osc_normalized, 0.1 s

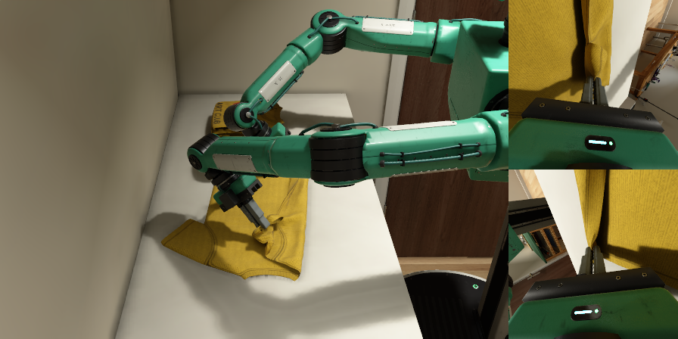R 544 -31 36, -71 -5 -70, 70 5 -71, 3. L 603 254 51, -64 29 -71, -65 29 70, 4. Base. Camera 492 1264 862, 11 -83 -54, -99 -12 -1

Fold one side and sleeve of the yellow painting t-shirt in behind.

[0.000, 0.000, 0.000, 0.000, 0.000, 0.000, 0.98, -0.023, -0.004, 0.010, 0.000, 0.000, 0.000, 0.97, 0.000, 0.000, 0.000]
